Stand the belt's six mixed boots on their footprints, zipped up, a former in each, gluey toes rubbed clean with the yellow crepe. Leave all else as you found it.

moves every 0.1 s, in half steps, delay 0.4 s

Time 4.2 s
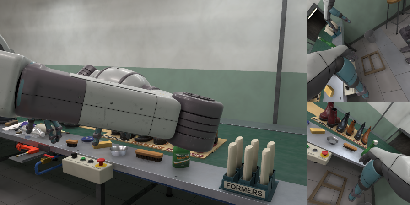C510 R456582501500600500568500573119t521486652i530630654m506630655e516542396 L374590539487598515409482538119t521513652i530370654m506370654e246525534

L457456536506494500500e470444467
L457454536506494500500e472454466
L456450535506492497500e468458459
L455450530506490497500e468460456
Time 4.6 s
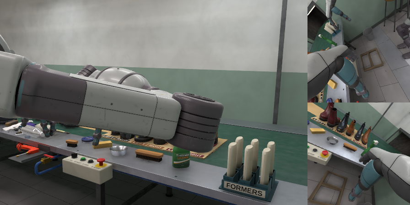C510 R456582501500600500568500573119t521486652i530630654m506630655e516542396 L365583547485597518409479537119t521513652i530370654m506370654e241510530

L455450528504490496500e470466455
L455452528504490496500e468470453
L456454526506490495500e470474452
L455456522506490495500e471476451
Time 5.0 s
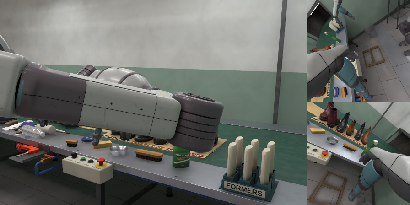C510 R456582501500600500568500573119t521486652i530630654m506630655e516542396 L356574555485597521407479531119t521513652i530370654m506370654e234501522

L457460518503490494500e473480452
L457460515502490493500e471488451
L458464514503490492500e474492451
L458466514505490493500e475494452
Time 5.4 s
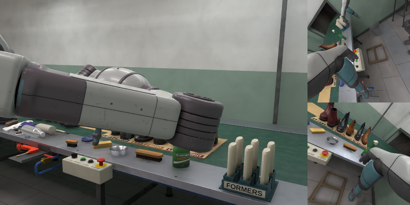C510 R456582501500600500568500573119t521486652i530630654m506630655e516542396 L347564560487596523405481524119t521513652i530370654m506370654e227495512

L461470511505490493500e478496455
L463470510502492493500e478502458
L466474507502492493500e479504459
L467478506502492493500e481506461
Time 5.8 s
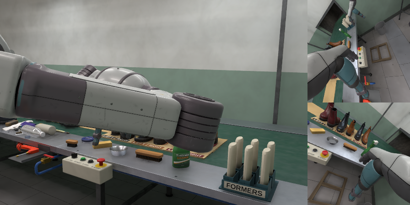C510 R456582501500600500568500573119t521486652i530630654m506630655e516542396 L339556564491596525402486516119t521513652i530370654m506370654e221493501

L471480504502492493500e483506464
L471482504502494493500e485506465
L476484503502494493500e487506468
L477486502502494493500e489504470
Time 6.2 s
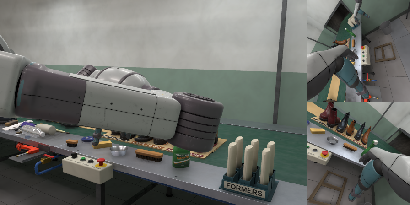C510 R456582501500600500568500573119t521486652i530630654m506630655e516542396 L331550566494596526401491510119t521513652i530370654m506370654e217494493

L482488501500496494500e490508477
L483488502502496496500e492504480
L486494502500496497500e494506484
L489496499
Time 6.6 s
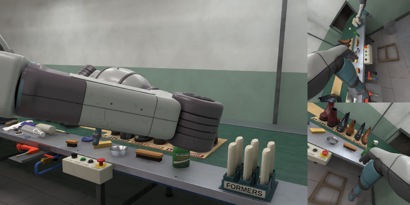C510 R456582501500600500568500573119t521486652i530630654m506630655e516542396 L326546566498596527400496505119t521513652i530370654m506370654e214495486

L492496500500498497500
L496496501
hold
hold
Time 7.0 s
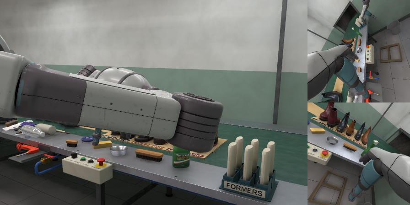C510 R456582501500600500568500573119t521486652i530630654m506630655e516542396 L323544567500596527400500503119t521513652i530370654m506370654e212496482

L500500500
B501501500
B502503500
B504507500
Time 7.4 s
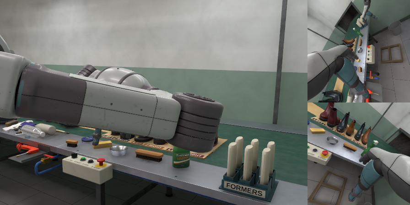C510 R456582501500600500568500573119t521486652i530630654m506630655e516542396 L322544567501596527400501502119t521513652i530370654m506370654e212496482

B507511500
B510515499
B512518499
B514521499
B516524500
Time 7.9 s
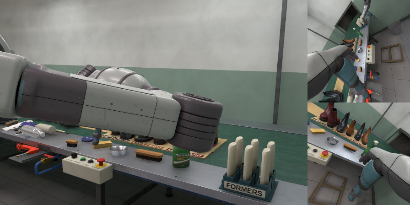C510 R455581502500600500568500573119t521486652i530630654m506630655e515542399 L322543568501596528400500502119t521513652i530370654m506370654e211496484

B518527500
B520530499
B522533499
B523535499
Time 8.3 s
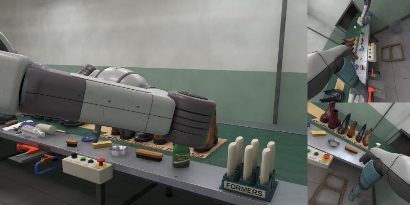C510 R453582512500600500568500573119t521486652i530630654m506630655e513542409 L320543578501596527400500502119t521513652i530370654m506370654e209496495

B524536499
B525537499
B526539499
B526540499
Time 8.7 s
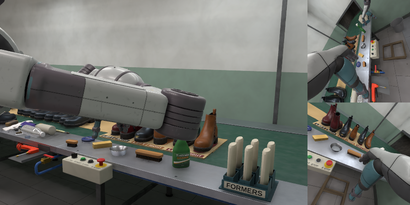C510 R450581526500600500568500573119t521486652i530630654m506630655e509542424 L317543593501596527400500502119t521513652i530370654m506370654e206496510

B527541498
B527541499
B527541499
B527541499
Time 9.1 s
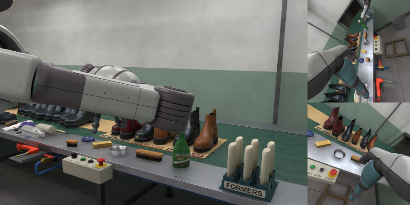C510 R446581544500600500568500573119t521486652i530630654m506630655e505542442 L313543611501596527400500503119t521513652i530370654m506370654e202496529

B527540498
B526539499
B524537499
B523536499
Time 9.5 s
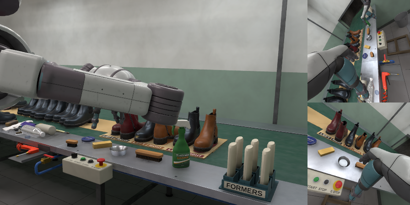C510 R442582564500600500569500573119t521486652i530630654m506630655e500542461 L309544631501596527400500503119t521513652i530370654m506370654e197496550

B522534499
B521532499
B519529499
B518526499
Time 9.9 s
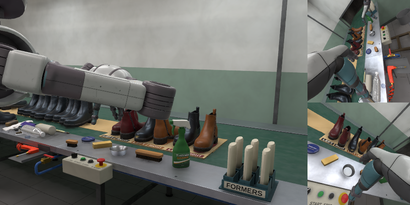C510 R438582582500600500569500572119t521486652i530630654m506630655e496542479 L305544650501596527400500503119t521513652i530370654m506370654e193496568

B516523500
B513520500
B511517500
B509513499
